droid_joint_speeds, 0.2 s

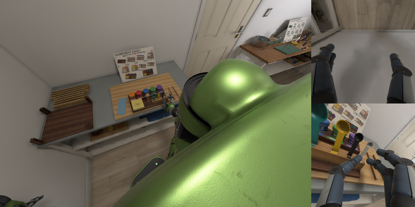R joints 59 -18 105 61 -60 -14, 422 -527 86, 80 -59 -10, -43 -68 59, 20, tips 0 -11 145, 12 39 147, -12 14 147. L joints 35 10 95 -39 -111 -75, 407 530 43, 11 8 -99, -86 50 -6, 126, tips 0 75 145, 12 -74 147, -12 -74 147. Torso joints 635. Base. Head -45 55. Camera 83 -50 830, 40 -40 -82, -70 -71 0

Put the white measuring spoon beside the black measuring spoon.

[0.07, -0.04, 0.09, -0.01, -0.08, 0.01, 0.68, 0.000, -0.104, -0.003, 0.000, -0.041, 0.000, 0.000, 0.077, 0.000, 0.00, 0.00, 0.00, 0.00, 0.00, 0.00, 0.00, 0.000, 0.000, 0.000, 0.000, 0.000, 0.000, 0.000, 0.000, 0.000, 0.000, 0.000, 0.000, 0.00, 0.00, 0.00]
